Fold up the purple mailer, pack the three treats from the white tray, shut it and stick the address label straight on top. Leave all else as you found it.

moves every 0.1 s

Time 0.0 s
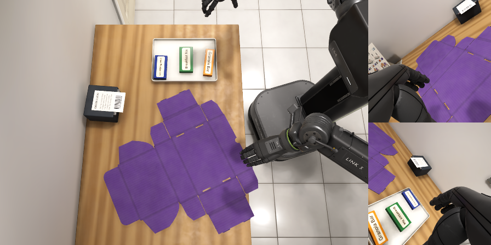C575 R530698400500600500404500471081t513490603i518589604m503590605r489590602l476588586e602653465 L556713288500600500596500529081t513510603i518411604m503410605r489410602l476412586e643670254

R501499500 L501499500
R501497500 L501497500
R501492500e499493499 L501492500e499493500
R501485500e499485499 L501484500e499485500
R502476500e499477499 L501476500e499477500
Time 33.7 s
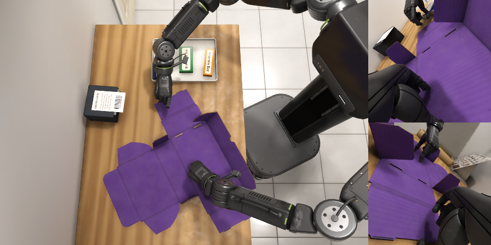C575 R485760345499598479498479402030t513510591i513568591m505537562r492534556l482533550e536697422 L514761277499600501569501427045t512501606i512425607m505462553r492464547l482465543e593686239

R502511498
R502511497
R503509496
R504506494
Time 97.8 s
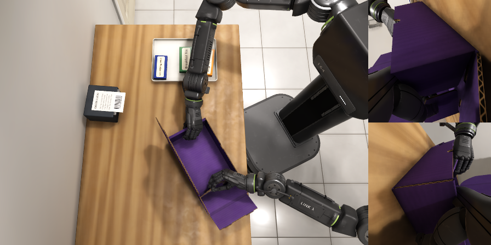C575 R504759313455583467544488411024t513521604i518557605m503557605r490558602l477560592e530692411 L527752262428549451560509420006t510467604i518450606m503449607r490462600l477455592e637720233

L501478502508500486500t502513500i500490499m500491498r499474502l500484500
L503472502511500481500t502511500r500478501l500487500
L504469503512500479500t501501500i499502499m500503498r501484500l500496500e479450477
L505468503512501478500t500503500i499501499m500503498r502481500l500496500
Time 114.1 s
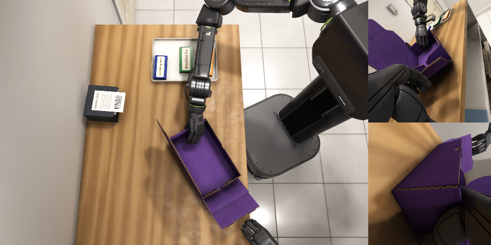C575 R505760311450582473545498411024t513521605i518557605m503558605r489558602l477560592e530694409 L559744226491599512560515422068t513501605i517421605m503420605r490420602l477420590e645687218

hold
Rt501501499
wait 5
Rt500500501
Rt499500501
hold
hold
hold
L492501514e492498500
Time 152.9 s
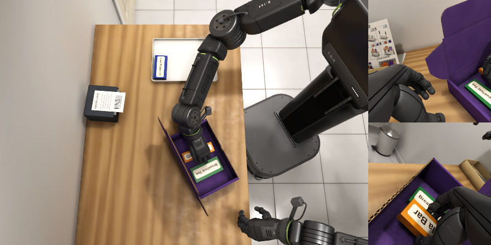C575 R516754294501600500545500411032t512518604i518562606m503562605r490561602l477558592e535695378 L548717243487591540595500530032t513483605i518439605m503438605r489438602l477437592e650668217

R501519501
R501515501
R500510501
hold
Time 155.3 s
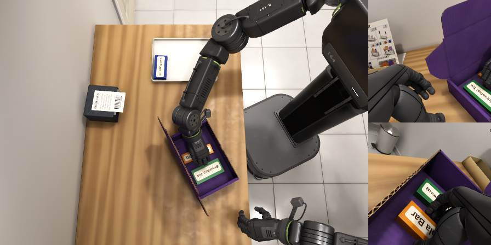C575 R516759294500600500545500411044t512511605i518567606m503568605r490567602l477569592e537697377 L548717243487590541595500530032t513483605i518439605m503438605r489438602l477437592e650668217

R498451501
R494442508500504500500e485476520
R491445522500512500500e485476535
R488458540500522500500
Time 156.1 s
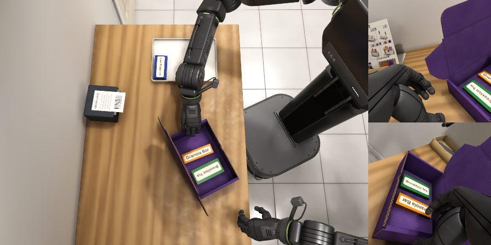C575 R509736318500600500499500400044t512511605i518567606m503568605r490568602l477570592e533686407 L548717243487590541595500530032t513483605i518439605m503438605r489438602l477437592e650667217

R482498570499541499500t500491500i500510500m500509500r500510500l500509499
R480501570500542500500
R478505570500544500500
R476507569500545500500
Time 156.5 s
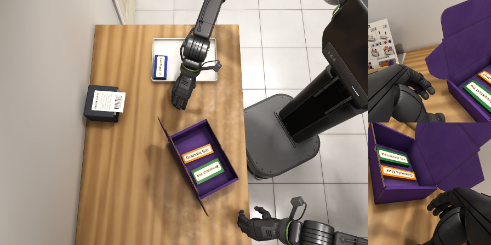C575 R502737341500600500453500412061t512503605i518577606m503576605r490577602l477577591e541682428 L548717243487590541595500530032t513483605i518439605m503438605r489438602l477437592e650668217

R474508569500545499500
R473508568500545499500
R473509568501546500500e516487524
R473510567501546500500
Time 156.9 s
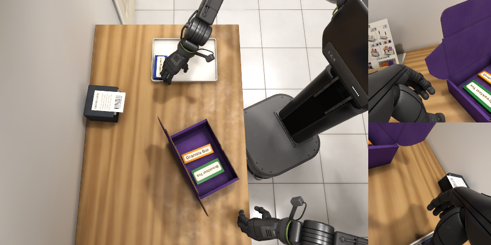C575 R493740363500600499416500446062t512502605i518577606m503576605r490577602l477577591e548679439 L548717243487591540595500530032t513483605i518439605m503438605r489438602l477437592e649668217

R473512565501546500500
R473516553500544500500
R473524535501541500500
R478524517501532500500
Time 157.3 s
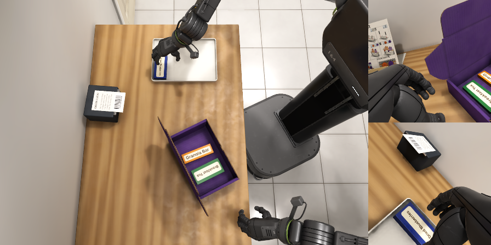C575 R484745379501600499400501492062t512502605i518577606m503576605r490577602l477577591e550678441 L548717243487591540595500530032t513483605i518439605m503438605r489438602l477437592e649668217

R487518506
R495509501
hold
R501500500500501501500
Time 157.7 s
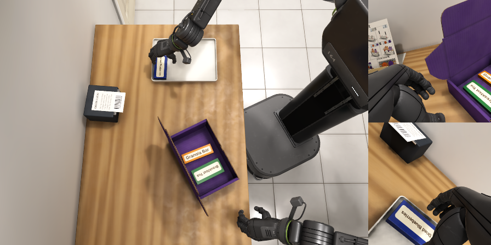C575 R481749380501600500400501503062t512502605i518577606m503576605r490577602l477577591e549682438 L548717243487591540595500530032t513483605i518439605m503438605r489438602l477437592e649668217

hold
hold
hold
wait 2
R499507500
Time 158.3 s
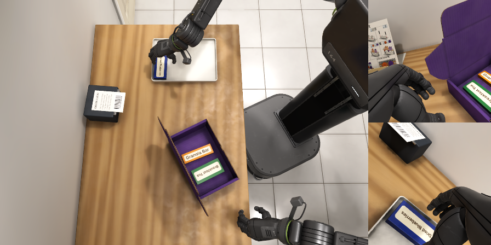C575 R481749380500600500400500504062t512502605i518577606m503576605r490577602l477577591e549683438 L548717243487591540595500530032t513483605i518439605m503438605r489438602l477437592e649668217

R496515499
R495521499
R495521498
R497516499501499500500
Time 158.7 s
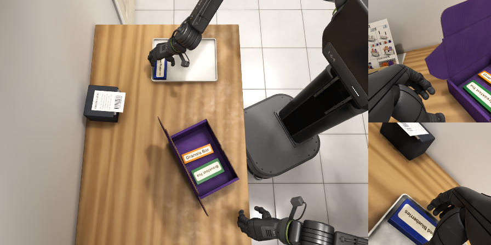C575 R480754380500600500400500504062t512502605i518577606m503576605r490577602l477577591e549686435 L548717243487591540595500530032t513483605i518439605m503438605r489438602l477437592e649668217

R499511499
R500507500
R501505500500500500500
hold
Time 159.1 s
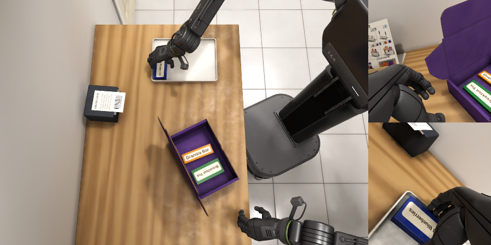C575 R479757379500600501400500503062t512502605i518577606m503576605r490577602l477577591e548688434 L548717243487591540595500530032t513483605i518439605m503438605r489438602l477437592e650668217

hold
hold
R503502501
R506502501i500499500
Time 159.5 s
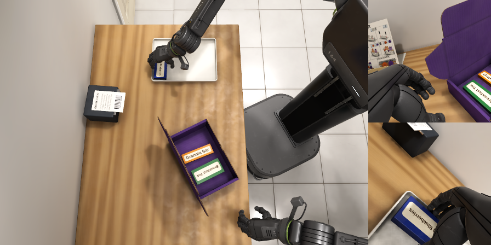C575 R479757379500600500400500503062t512502605i518577606m503577605r490577602l477577591e548688434 L548717243487591540595500530032t513483605i518439605m503438605r489438602l477437592e649668217

R509502501
R511501500
R511500500i500498500
R510499500
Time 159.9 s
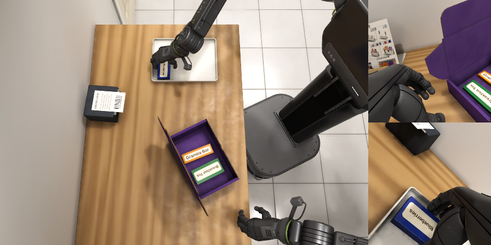C575 R482758379500600500400500503062t512502605i518576605m503577605r490577602l477577591e549688435 L548717243487591540595500530032t513483605i518439605m503438605r489438602l477437592e649668217

R507495500
R503491501i500501500
R496490501i500501500
R491491501
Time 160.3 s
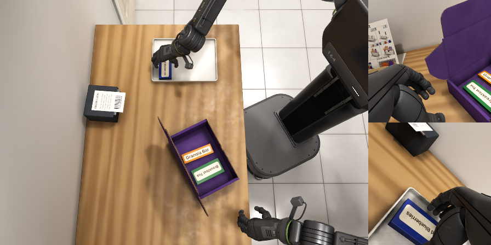C575 R483756379500600501400500503062t512502605i518577605m503577605r490577602l477577591e550686436 L548717243487591540595500530032t513483605i518439605m503438605r489438602l477437592e649668217

R491494500
hold
hold
hold
hold
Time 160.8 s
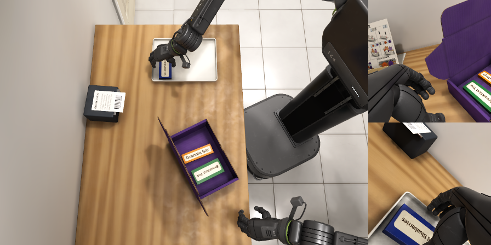C575 R480755379500600500400500503062t512502605i518577605m503577605r490577602l477577591e549686435 L548717243487591540595500530032t513483605i518439605m503438605r489438602l477437592e649668217

R502504502499498500500
R503509504499497500500
R503512504499496500500
R502511503
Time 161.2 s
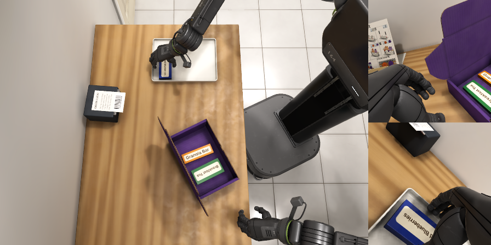C575 R481758380500600500400500500062t512502605i518577605m503577605r490577602l477577591e549687436 L548717243487591540595500530032t513483605i518439605m503438605r489438602l477437592e649668217

R501510501
R501509500
R501506500
hold
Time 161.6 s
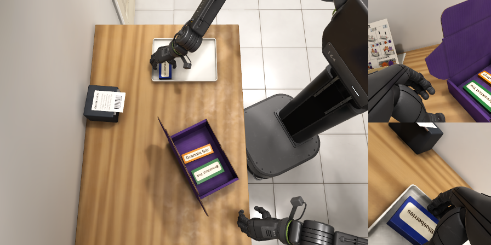C575 R481760380500600499400500499062t512502605i518577605m503576605r490577602l477577591e550688435 L548717243487591540595500530032t513483605i518439605m503438605r489438602l477437592e649668217

hold
hold
Rt500502500i500498500m500497500r500497500l500497501
Rt500508500i500492500m500492500r500491500l500495501
R501501501500500500500t500501500i500499500m500499500r500494500l500496501
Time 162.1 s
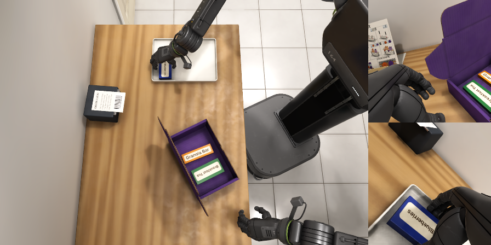C575 R481760380500600500400500499058t512504605i518574605m503574605r490574602l477574592e550688435 L548717243487591540595500530032t513483605i518439605m503438605r489438602l477437592e649668217

Rt500506500i500498500m500499500r500495500l500497500
Rt501510500i500495500m500498500r500496500l499498499
R501499500t501513499i500493500m500496500
Rt501511499i500493500m500495500r500498500l499499498
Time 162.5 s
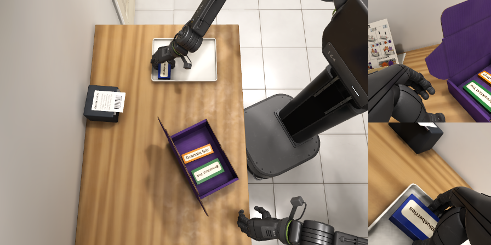C575 R481761380500600500400500499047t513511605i518570606m503570605r489569602l477568592e550688435 L548717243487591540595500530032t513483605i518439605m503438605r489438602l477437592e649668217

Rt500511498i500493499m500495499l500498499
Ri500492499r500498500l500497500
Rt500511498m500495499
Rt500512499m500496500
hold
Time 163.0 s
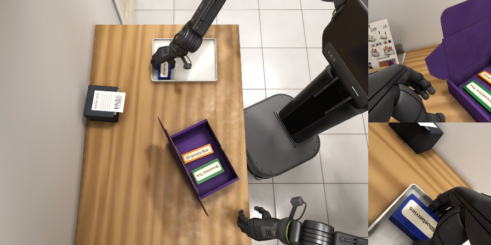C575 R481761380500600500400500499046t513511604i518569605m503569605r489569602l477565592e550688435 L548717243487591540595500530032t513483605i518439605m503438605r489438602l477437592e649668217

hold
R501494501
R501489501
R501479501
R501473500e497486506
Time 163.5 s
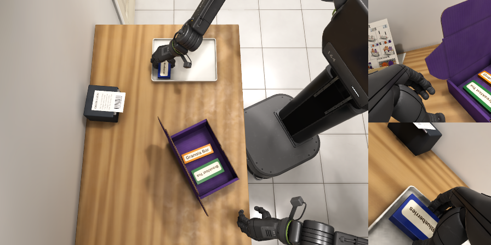C575 R481758380500600499400500499046t513511605i518569605m503569605r489569602l477565592e550687436 L548717243487591540595500530032t513483605i518439605m503438605r489438602l477437592e649668217

R501476500
hold
hold
hold
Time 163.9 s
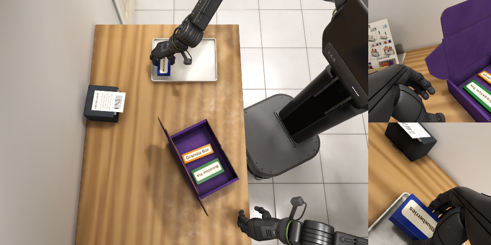C575 R481752380500600500400500499046t513511605i518569605m503569605r489569602l477565592e549684438 L548717243487591540595500530032t513483605i518439605m503438605r489438602l477437592e649668217

hold
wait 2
R511491485500487500500
R522482469500473500500
R530475456500462500500
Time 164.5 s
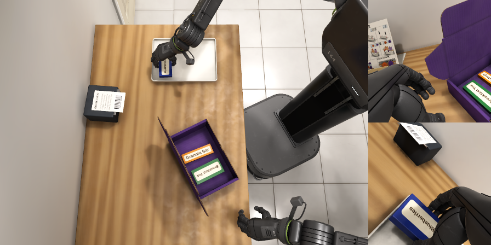C575 R483750376500600500401500488046t513511605i518569605m503569605r489569602l477565592e549682438 L548717243487591540595500530032t513483605i518439605m503438605r489438602l477437592e650668217

R533473451500458500500
R533474449500457500500
R533476448500457500500t499512499r501498500
R532480445499457500500
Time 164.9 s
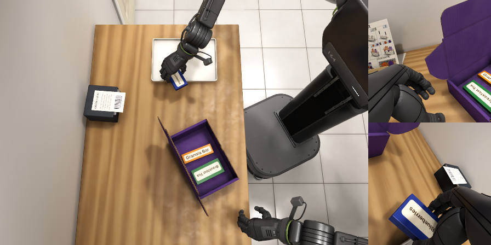C575 R494742360500600501417500444046t513511605i518569605m503569605r489569602l477565592e548680438 L548717243487591540595500530032t513483605i518439605m503438605r489438602l477437592e649668217

R531484442499457500500e482502478
R530488439499457500500e479505471
R529490438499458500500e477507464
R528492437499458500500e476509457
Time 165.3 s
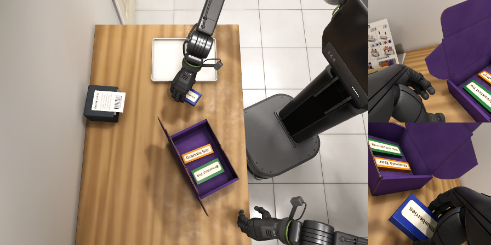C575 R503738341500600500452500412046t512511605i518569605m503569605r490569602l477565592e542681430 L548717243487591540595500530032t513483605i518439605m503438605r489438602l477437592e649668217

R526494437499459500500
R523495436499462500500
R521497435499465500500
R519498434500468500500
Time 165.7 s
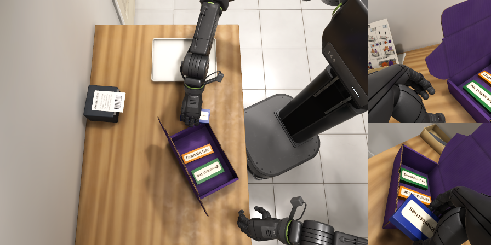C575 R511736320500600500494500400046t512511605i518569605m503569605r490569602l477565592e534685413 L548717243487591540595500530032t513483605i518439605m503438605r489438602l477437592e650668217

R517500434500469500500
R516501434500469500500
R515503436499470500500
R512514447499475501500
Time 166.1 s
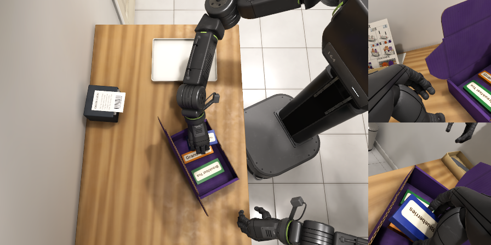C575 R516737298501600501529500404046t512511605i518569605m503569605r490569602l477565592e531688389 L548717243487591540595500530032t513483605i518439605m503438605r489438602l477437592e650668217

R507526459499481501500
R502537476
R498540488
R497534498t501512498r499498500
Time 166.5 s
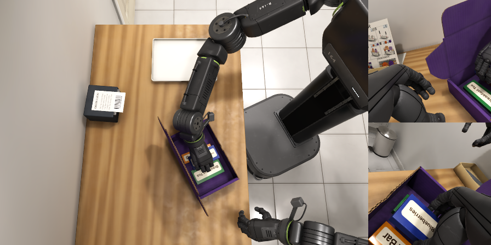C575 R517747287501600500545500411046t512511605i518569605m503569605r490569602l477565592e535691373 L548717243487590541595500530032t513483605i518439605m503438605r489438602l477437592e650668217

R498526501
R500519502
R501515501
R501510502
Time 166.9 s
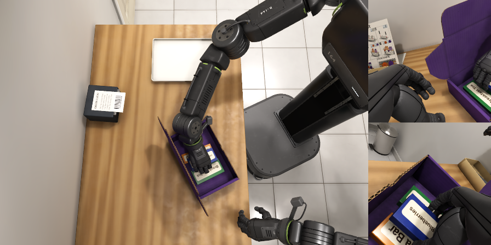C575 R516755287500600500545500411046t513511604i518569605m503569605r489569602l477565592e537694370 L548717243487591540595500530032t513483605i518439605m503438605r489438602l477437592e650668217

hold
hold
hold
hold
R501499501
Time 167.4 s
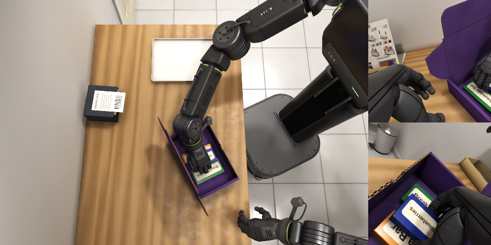C575 R516757287500600500545500411046t513511604i518569605m503569605r489569602l477565592e538695370 L548717243487590541595500530032t513483605i518439605m503438605r489438602l477437592e650668217

Re498496497
hold
hold
Rt500506500i500497500m500498500r500499500
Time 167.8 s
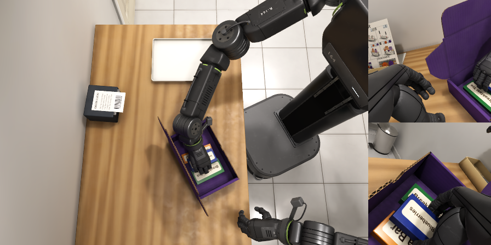C575 R516757287500600500545500411046t513511604i518569605m503569605r489569602l477565592e537694370 L548717243487590541595500530032t513483605i518439605m503438605r489438602l477437592e650668217

Rt499500500i500499500m500499500r500500501
Rt500499500i500501500m500501500r500501500l500501500
Rt500499500i500502500m500502500r500502500l500502500
Rt500499500i500503500m500503500r500503499l500503500
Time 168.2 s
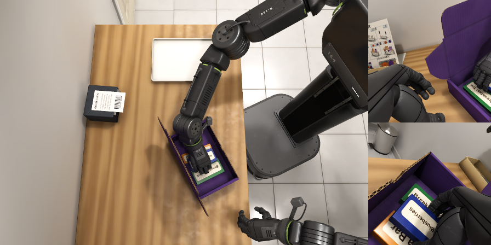C575 R516757287500600500545500411049t513509605i518570605m503570605r489570603l477566592e537694370 L548717243487590541595500530032t513483605i518439605m503438605r489438602l477437592e650668217

Rt500498500i500503500m500503500r500503500l500504500
Rt500495500i500504500m500504500r500504500l500509500
Rt500496500i500502500
hold
hold
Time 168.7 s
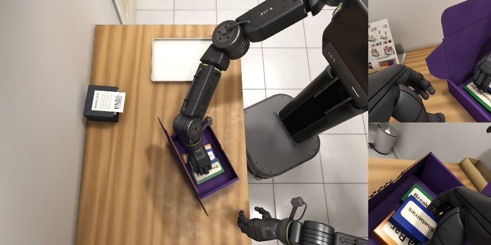C575 R516757287500600500545500411058t513504605i518574605m503575605r489574602l477576591e537694370 L548717243487590541595500530032t513483605i518439605m503438605r489438602l477437592e650668217

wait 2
R501494502
R501486502
R501472502
R503457503
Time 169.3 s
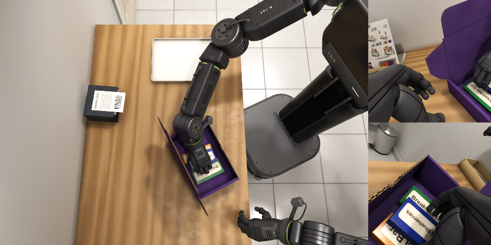C575 R517753287500600500545500411058t513504605i518574605m503575605r489574602l477576591e536693371 L548717243487590541595500530032t513483605i518439605m503438605r489438602l477437592e650668217

R501448509499504498500t500506500i500494500m500494500r501495500l500494500
R497449517498512494500t500511500i500488500m500489500r501489500l500488500
R489456527497521490500t500512500i500488500m500488500r500488500l500488500 L496496500504495501500t500498500i500501500r500502500l500502500
R483465535495529487500t500503500i500496500m500495500r500494500l500496500 L487492497510485502500t500493499i500503500m500501500
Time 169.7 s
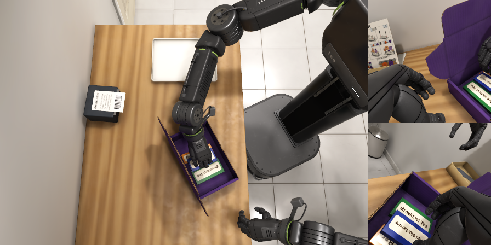C575 R516737291504600498535497406039t513513605i518564605m503565606r490565603l477565592e532688381 L548717243486590541595500531031t513482605i518439605m503438605r489438602l477437592e650668217

R479472540494534484500t500505499i500498499m500499499r500495500l500497500e497495554 L477488494516477504500t500498500i500501500m501500500
R477476543494537483500t499500500i500498500m500497500 L470487492518473504500t500495499i500503500m500502500
R476477543494538482500t500504500i500496500m500496500 L464489492516477504500t500503500i499500500e475508502
R477477544494538483500t500501500i500500501m501500500 L458492493511484503500i499500500e466508503
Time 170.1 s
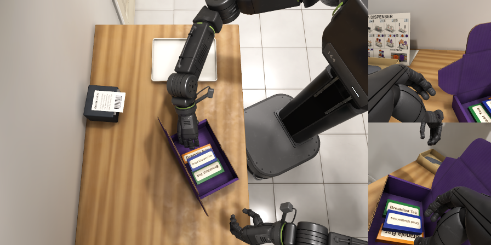C575 R509728303519597487494488401033t512516604i518561605m503562605r490561603l477562592e531686399 L539713241471581551584495554025t513478604i518441605m503440605r489440602l477438592e645670218

R477477543494538483500t501507499i500497500m500499500 L453496493507490502500i500499500
R477477544494538483500t500501500i500499500 L450498493504494501500
R477477544494538482500t500504499i500497499m500497499 L458499495502496501500
R478477543494538482500t500499501i499500500m500498500 L474499497
